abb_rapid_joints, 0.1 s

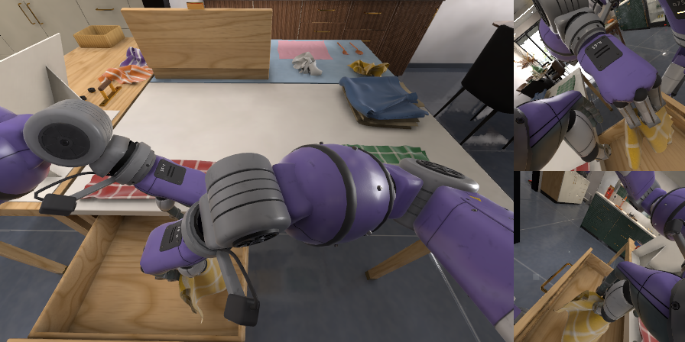R joints 91 16 -77 134 59 -77 20, 262 113 897, 0 -1 -100, 0 100 -1, 1, tips 16 42 122, 21 57 125, 4 57 124, -13 53 121. L joints 105 67 -82 132 100 -57 -31, 356 115 903, 0 0 -100, 0 100 0, 42, tips 14 -19 124, 21 -76 125, 4 -76 125, -13 -76 122. Torso joints 377. Base. Head 0 50. Camera 180 0 1252, 64 0 -77, 0 -100 0
T_ROB_R: MoveAbsJ [91.2,16.5,-77.1,133.9,59.0,-76.9,19.6], vmax, fine, tool0;
T_ROB_R: g_MoveTo 0.6;
T_ROB_R: Set_thumb [15.7,41.6,122.3];
T_ROB_R: Set_index [21.1,57.3,125.3];
T_ROB_R: Set_middle [3.9,57.2,124.5];
T_ROB_R: Set_ring [-12.9,53.0,121.3];
T_ROB_L: MoveAbsJ [105.3,66.6,-81.9,131.7,99.7,-56.7,-30.6], vmax, fine, tool0;
T_ROB_L: g_MoveTo 42.1;
T_ROB_L: Set_thumb [14.5,-18.6,124.1];
T_ROB_L: Set_index [21.3,-75.7,125.1];
T_ROB_L: Set_middle [4.1,-75.7,125.1];
T_ROB_L: Set_ring [-12.7,-76.3,121.9];
Set_torso [377.0];
Set_base [0.0,0.0,0.0];
Set_head [-0.1,50.0];

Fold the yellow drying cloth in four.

T_ROB_R: g_MoveTo 0.0;
T_ROB_R: Set_thumb [16.4,53.0,117.9];
T_ROB_R: Set_index [20.4,46.7,121.3];
T_ROB_R: Set_middle [4.1,53.2,122.7];
T_ROB_R: Set_ring [-12.8,53.2,122.1];
T_ROB_L: g_MoveTo 42.4;
T_ROB_L: Set_thumb [14.6,-18.4,124.2];
T_ROB_L: Set_index [21.3,-75.8,125.0];
T_ROB_L: Set_middle [4.1,-75.8,125.0];
T_ROB_L: Set_ring [-12.6,-76.4,121.9];
Set_head [0.0,49.8];
